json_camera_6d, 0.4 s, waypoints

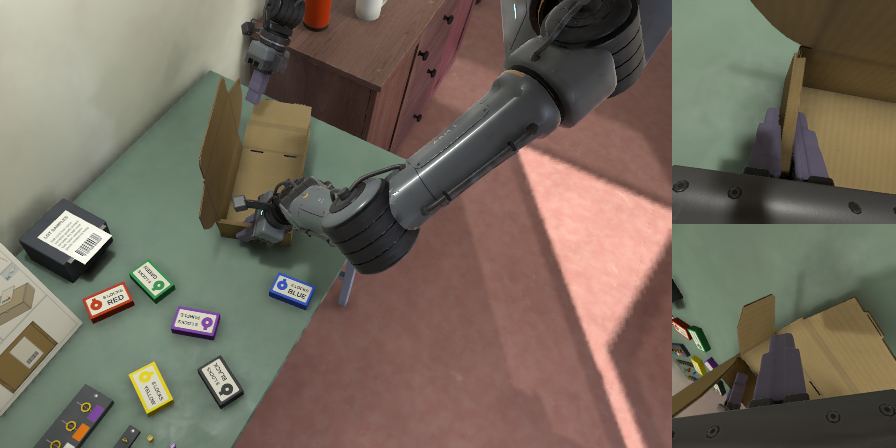R -190 -292 1318, -39 85 36, 45 -16 88, 0. L -190 16 1202, -62 28 73, 12 -89 45, 12. Base. Camera 1830, 11 -57 -82
{"right": {"position": [-0.190, -0.292, 1.318], "rotation": [-0.807, -0.500, 0.315, 0.446, -0.164, 0.880], "gripper": 0.000}, "left": {"position": [-0.190, 0.016, 1.202], "rotation": [-0.778, -0.363, -0.512, 0.121, -0.887, 0.445], "gripper": 0.012}, "base": [0.000, 0.000, 0.000]}

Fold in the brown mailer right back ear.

{"right": {"position": [-0.260, -0.275, 1.334], "rotation": [-0.708, -0.475, 0.522, 0.609, -0.037, 0.792], "gripper": 0.000}, "left": {"position": [-0.190, 0.016, 1.202], "rotation": [-0.780, -0.361, -0.511, 0.121, -0.888, 0.443], "gripper": 0.000}, "base": [0.000, 0.000, 0.000]}
